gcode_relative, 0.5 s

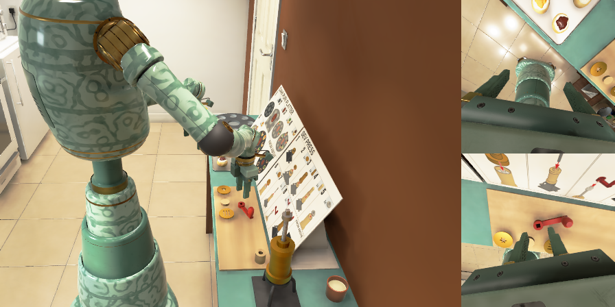R 388 -271 76, 0 0 -100, -7 -100 0, 39. L 346 36 142, 0 0 -100, 0 -100 0, 110. Base. Camera -252 -1186 881, 46 73 -51, 86 -51 4

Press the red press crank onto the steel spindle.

T1 G91 G1 X-0.8 Y-0.8 Z-21.6
